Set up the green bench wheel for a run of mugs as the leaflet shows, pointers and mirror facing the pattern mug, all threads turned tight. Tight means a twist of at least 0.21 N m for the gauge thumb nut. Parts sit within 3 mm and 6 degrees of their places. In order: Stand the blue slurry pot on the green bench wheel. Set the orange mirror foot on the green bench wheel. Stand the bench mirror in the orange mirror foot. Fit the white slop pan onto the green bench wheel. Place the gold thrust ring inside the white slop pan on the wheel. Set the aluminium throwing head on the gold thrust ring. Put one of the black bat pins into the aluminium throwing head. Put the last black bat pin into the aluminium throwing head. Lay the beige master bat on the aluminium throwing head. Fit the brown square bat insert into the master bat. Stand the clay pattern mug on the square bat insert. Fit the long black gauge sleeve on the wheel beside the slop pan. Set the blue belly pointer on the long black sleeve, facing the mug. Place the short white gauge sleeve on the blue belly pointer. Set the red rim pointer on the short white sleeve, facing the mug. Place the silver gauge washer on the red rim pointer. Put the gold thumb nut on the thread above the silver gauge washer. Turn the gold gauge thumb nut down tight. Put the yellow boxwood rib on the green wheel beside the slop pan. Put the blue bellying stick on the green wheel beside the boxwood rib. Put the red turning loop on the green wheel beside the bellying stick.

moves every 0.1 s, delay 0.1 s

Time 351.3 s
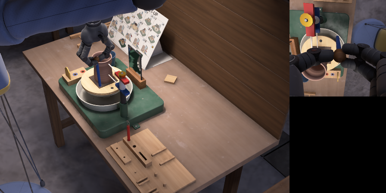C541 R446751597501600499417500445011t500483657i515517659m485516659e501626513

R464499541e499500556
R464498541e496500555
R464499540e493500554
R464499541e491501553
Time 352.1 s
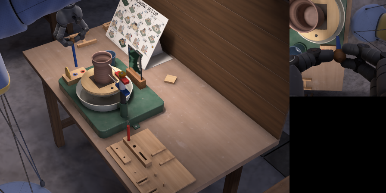C541 R418752631500600499417499445011t500483657i515517659m485516659e491626565

R482528538501500501500e490525539
R491537533
R499543527
R503546524t500507498i500493497m500493496
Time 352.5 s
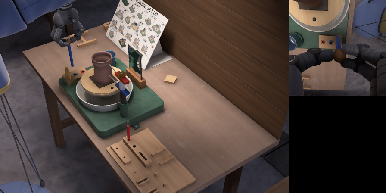C541 R414770647499600498417498445011t500483657i515517659m485516659e486638581

R505543520
R504535517e498525511
R503523511e498516507
R500509504
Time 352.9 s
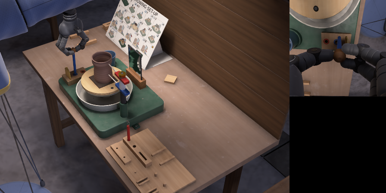C541 R416783653499600499417498445011t500482658i515516659m485516659e485649587

R499501500500500500500t500507497i500494498m500494497
hold
hold
R495501506502500498500t500506497i500494497
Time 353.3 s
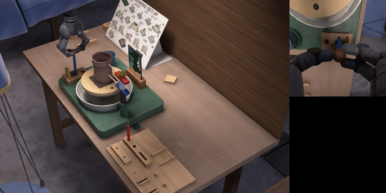C541 R416784653499600499417499445011t500482658i515516660m485516659e485650587

R491503512502500497500
R490503511501500497500
R494502507501500498500
R497502503
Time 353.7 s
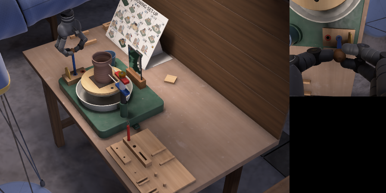C541 R413785657502600501417502445011t500482658i515516660m485516659e482651593

R499502501501500499500
R499502500
R498503500
R498504500
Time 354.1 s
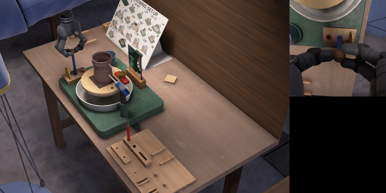C541 R413787657503600502417504445011t500482658i515516659m485516659e481652593

R499505500
R499505500
Rt500508497i500494498m500494498
hold
hold
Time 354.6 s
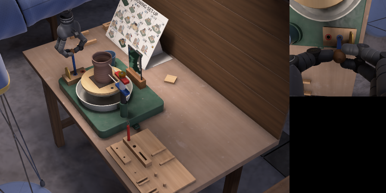C541 R413787657503600502417504445011t500482657i515516658m485515658e482652593

R500495499
R502488497
R505489491501500500500
R507493486
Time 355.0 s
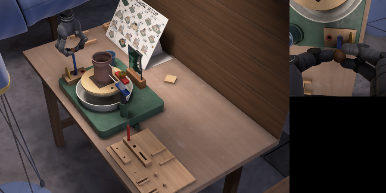C541 R415784655503600503417504445011t500483658i515516659m485516659e483650590

R505497490
Rt500507497i500494497
Rt500506497m500494498
R498499501499500499500
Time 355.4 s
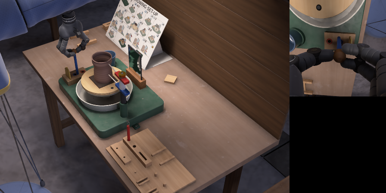C541 R416784653503600503417504445011t500482658i515516659m485516659e485650588

R498499500m500495498
hold
R498499501i500495498
R494502506499500501500e497502506
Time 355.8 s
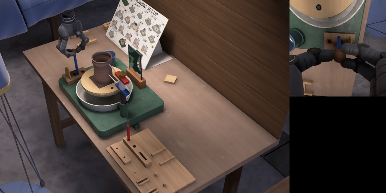C541 R416784653503600502417504445011t500482658i515516659m485516659e484650588

R490505512499500502500
R490504512499500502500
R493503508
R496502503
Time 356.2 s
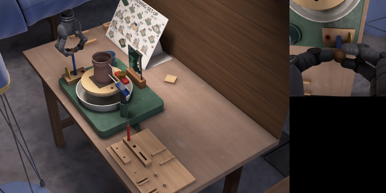C541 R413786657501600500417501445011t500482658i515516660m485516659e482651592

R498503500
R499503500
R499503500
R498504500
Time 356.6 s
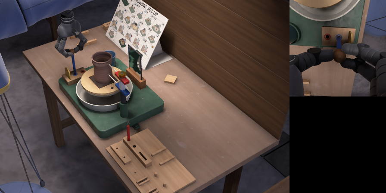C541 R413787657501600501417501444011t500482658i515516660m485516659e482653593

R498504501
R499502501
hold
hold
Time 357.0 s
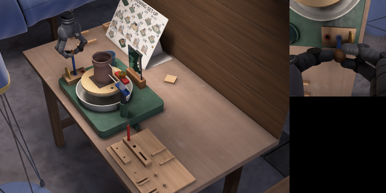C541 R413789657501600501417501444011t500482658i515516660m485516659e482654593

hold
R498505500
R498510500
R499512500
R499511500t500504498i500496498m500496498
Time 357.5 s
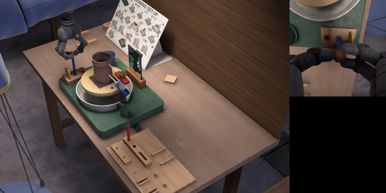C541 R413792657501600501417501444011t500482658i515516660m485516659e482657593

R498507500t500502499i500499499m500499499
Rt500499500i500501500m500501500
R499501500t500498500i500502500m500502500
Rt500496500i500504500m500503500
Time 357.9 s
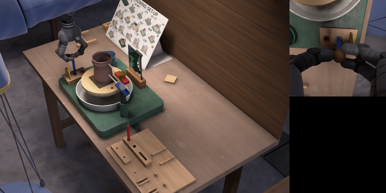C541 R413794657501600501417501445013t500481658i515517659m485517659e482658594

Rt500496500i500504500m500504500
Rt500491502i500509501m500510501
Rt500493500i500507501m500508501
Rt500495500m500505501
